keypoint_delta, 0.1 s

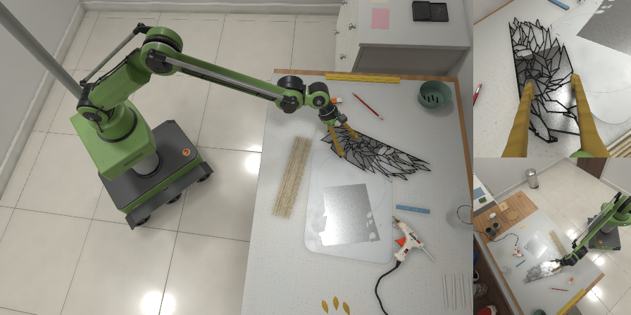R 316 1113 511, 50 75 -43, -66 0 -76, 79. Camera 1135, -10 91 39, 99 11 0

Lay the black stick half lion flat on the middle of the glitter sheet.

R498500493501500508508500503
